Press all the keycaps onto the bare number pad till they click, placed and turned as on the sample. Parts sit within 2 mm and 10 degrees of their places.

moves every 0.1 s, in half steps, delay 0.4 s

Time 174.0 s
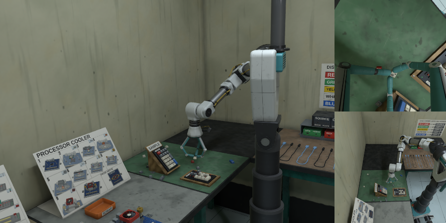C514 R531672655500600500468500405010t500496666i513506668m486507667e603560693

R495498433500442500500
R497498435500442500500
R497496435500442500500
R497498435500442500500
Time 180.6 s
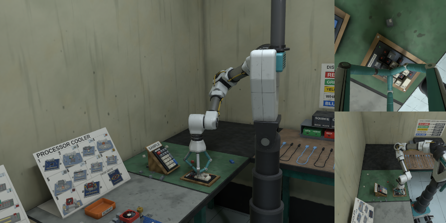C514 R530677613500600500582500443000t500496666i505503667m495502667e576566683

R497490596500544500500t500481501i517509500m484510500
R494496614500552500500t500481501i517509501m484510501
R495498624500556500500i510506501
R493498624501558501500t500496500e563470526
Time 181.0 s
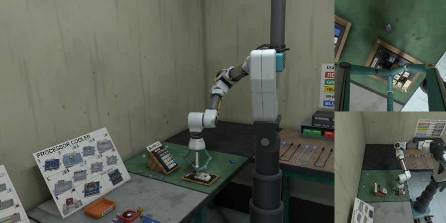C514 R529675618500600499578500438000t500494666i505503667m494503667e578565684

R493498627503558500500
R491498626503558500500
R491500620500554500500
R493508604500548500500
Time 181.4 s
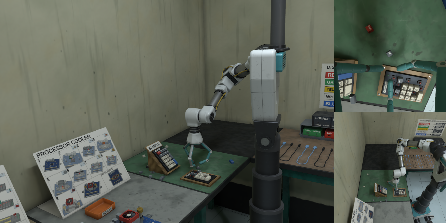C514 R528674638500600499555499417039t500474667i522513667m478513667e590561690

R497520585500540500500
R497530552503526500500
R499534525
R500524506
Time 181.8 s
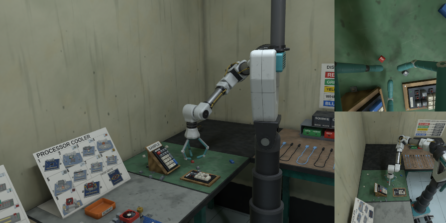C514 R527675663500600499520499402040t500474667i523513668m478513667e600556694

R501510499500500500500
hold
R502498496
hold
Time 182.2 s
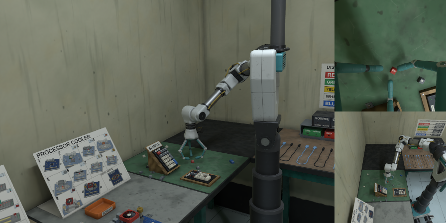C514 R526680670500600500508500400040t500474667i523513668m478513667e600557693

Rt500503500i497498500m502498500
R501504499501498501500t500505500i496497500m504497500
R501510499501496501500i496497500
R503512497t500505500i496498500m504498500
R502508496500498500500t500505500i495498500m504498500
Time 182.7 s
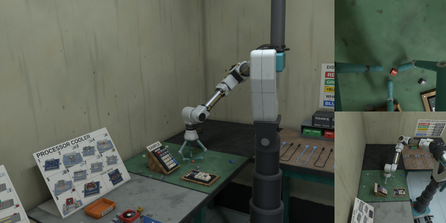C514 R526681670500600500508500400040t500474667i523513668m478513667e600558693

Rt500505500i495498500m504498500
Rt500505500i496497500m504498500
Rt500505500i496497500m504498500
Rt500505500i496497500m504498500
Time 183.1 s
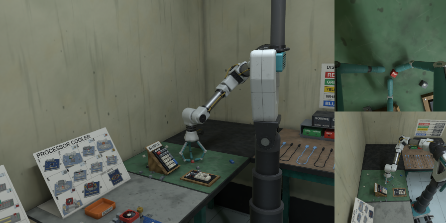C514 R526683670500600500510500401026t500481667i517510668m483510667e600559693

Rt500505500i500501500m500501500
Rt500505500
Rt500505500m500501499
Rt500505501
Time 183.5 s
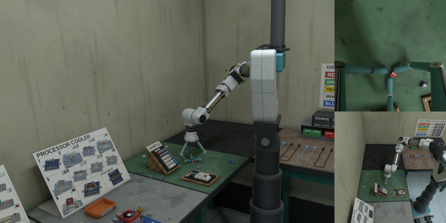C514 R526683670500600500510500401017t500487667i513507668m486508668e599559693

Rt500505500
Rt500500499i498499499m502499499
hold
Rt500500499i496498498m504498499
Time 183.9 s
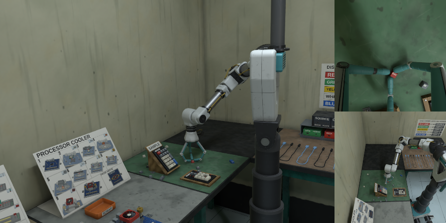C514 R526683670500600500510500401013t500493667i513508668m486508667e599559693

R501494499i496498499
R501482499
R500468497500498500500
R498452489500490500500e507476507
R498446477500476500500e501472507
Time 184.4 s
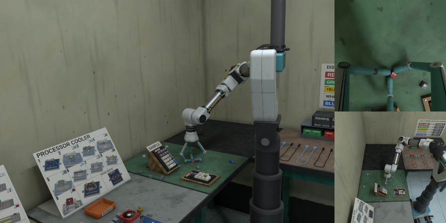C514 R526683670500600500510500401012t500495666i513507668m486508667e599559693

R496454460500456500500
R493468446500440500500
R492484439501428499500
R492492436501426499500
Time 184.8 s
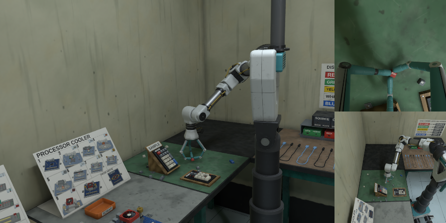C514 R526678669499600500514500401010t500496666i513506668m486507668e601555694

R492496436500424500500
R492496436500426500500
R492498436500426500500e463496493
R491498437500426500500
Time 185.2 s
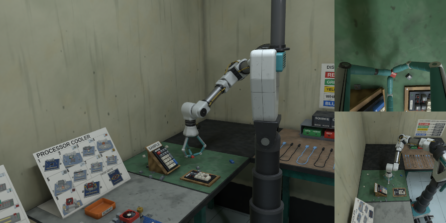C514 R525673662500600500543500410010t500496666i513506668m486507668e598554694

R491498437500426500500
R492498439500428500500
R492496439500428500500
R491496437500428500500
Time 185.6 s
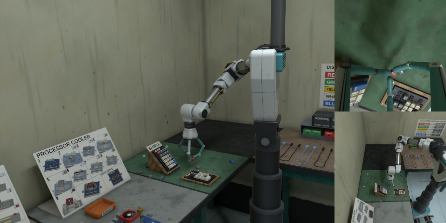C514 R524673651500600500579500439010t500496666i513506668m486507668e592555692

R492498439500428500500
R494498438500428500500
R494498438500428500500e448490480
R491496437500428500500e448488480
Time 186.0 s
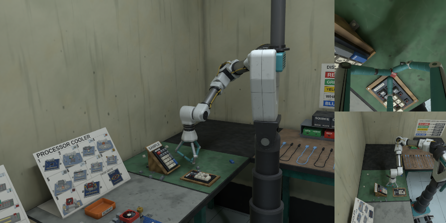C514 R522673640500600500598500480010t500496666i513506668m486507668e584555690

R492498439500428500500
R492500439500430500500
R492502442500432500500
R493506446500436500500
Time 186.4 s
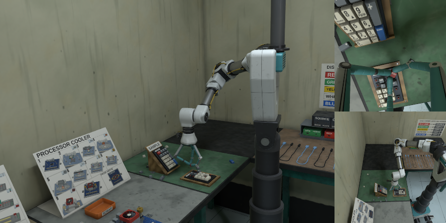C514 R520673630500600500597500524010t500496666i513506668m486507668e575554687

R495512456500450500500
R495516469500466500500
R501514483500482500500
hold
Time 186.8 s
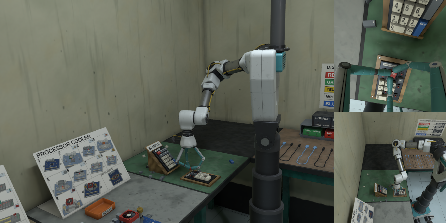C514 R519673618500600500574500567010t500496666i513506668m486507668e563553680

hold
R500498497
R500498497
hold
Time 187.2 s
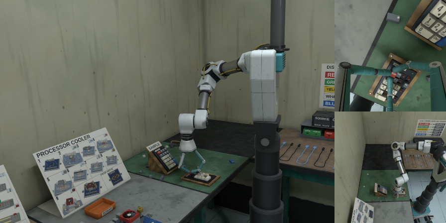C514 R518675613500600500559500581010t500496666i513506668m486507668e559554678

R500500497500506500500
R500504500500514500500
R500506500500516500500
R501508499
R500508497
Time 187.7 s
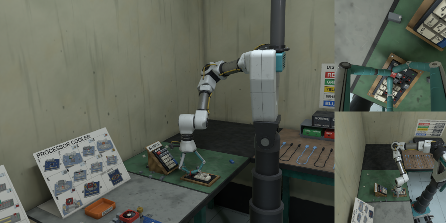C514 R518676613500600500559500581010t500496666i513506668m486507668e559554678

R500506497
R500504497
hold
hold
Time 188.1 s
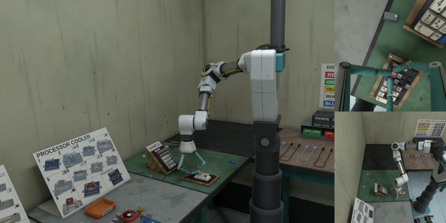C514 R518677613500600500564500576010t500496666i513506668m486507668e560555678

hold
hold
Rt500498501i497500499m503499499
Rt500492501i500502499m501500499
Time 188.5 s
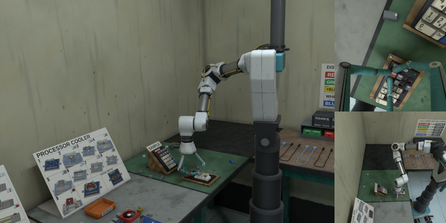C514 R518678613500600500565500576010t500496666i513506668m486507668e560556677

Rt500487501i502503499m499501499
Rt500489501m499502500
Ri502502500m498502500
Rt500498500
R501494499
R501492499
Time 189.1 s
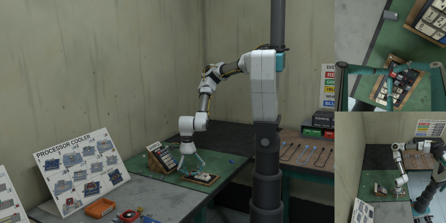C514 R518678613500600500565500576016t500488667i514507667m486507667e560556677

R503488500
R506488503
R506490503
hold
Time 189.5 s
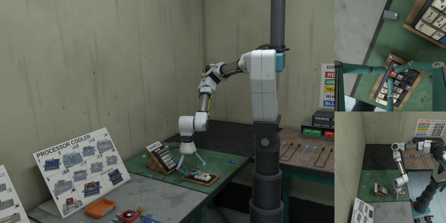C514 R518678613500600500565500576023t500482668i515509667m484509667e560556677

hold
hold
R504498502t500504500i497498500m503498500
R507498504t500505500i496497500m504498500
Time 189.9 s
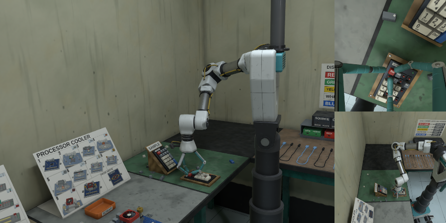C514 R518676614500600500565500576023t500482668i515509667m484509667e561555678

Rt500505500m504498500
R503500500t500505500i496498500m504498500
R501502499t500505500i496498500m504498500
R500504497t500505500i496498500m504498500
R500506497t500505500i496498500m504497500
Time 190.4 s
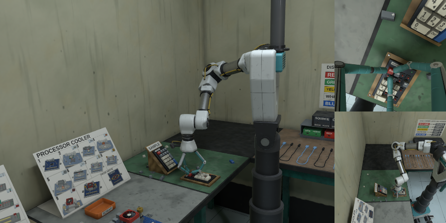C514 R519676615500600500565500576016t500486668i512507667m487508667e561555679

R502508496t500505500i496498500m504497500
R503512497t500504500i496498500m504497500
R504516499i496497500m504498500
Rt500501500i498498499m502499499
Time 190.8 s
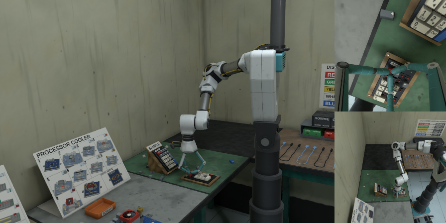C514 R519677615500600500565500576005t500493667i508505667m492505667e562555679

R504514502t500503498i496497497m505497497
R504508502t500505497i493495496m507495496
R504500502i493495496
R504492502
